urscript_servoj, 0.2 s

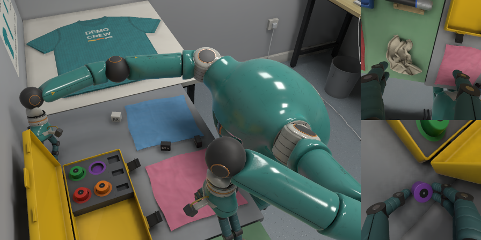R joints 114 53 -72 39 -71 82 143, 723 -241 808, 10 36 -93, 66 68 33, 43, tips 0 -30 145, 12 30 147, -12 29 146. L joints 149 98 -83 112 -60 109 -39, 415 312 1012, 0 0 -100, 0 -100 0, 126, tips 0 75 145, 12 -74 147, -12 -74 147. Torso joints 310. Base. Camera 657 591 1689, -34 -63 -70, -88 48 0
servoj([1.9924, 0.9232, -1.2484, 0.6805, -1.2372, 1.4241, 2.4950]) # right
rq_move(169) # right
set_thumb([0.000, -0.030, 0.145]) # right
set_index([0.012, 0.030, 0.147]) # right
set_middle([-0.012, 0.029, 0.146]) # right
servoj([2.6053, 1.7042, -1.4536, 1.9563, -1.0491, 1.8967, -0.6885]) # left
rq_move(0) # left
set_thumb([0.000, 0.075, 0.145]) # left
set_index([0.012, -0.074, 0.147]) # left
set_middle([-0.012, -0.074, 0.147]) # left
set_torso([0.310])
set_base([0.000, 0.000, 0.0000])

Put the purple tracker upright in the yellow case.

servoj([1.9763, 0.9695, -1.2432, 0.7417, -1.2321, 1.4187, 2.5068]) # right
rq_move(168) # right
set_thumb([0.000, -0.031, 0.145]) # right
set_index([0.012, 0.029, 0.147]) # right
set_middle([-0.012, 0.030, 0.146]) # right
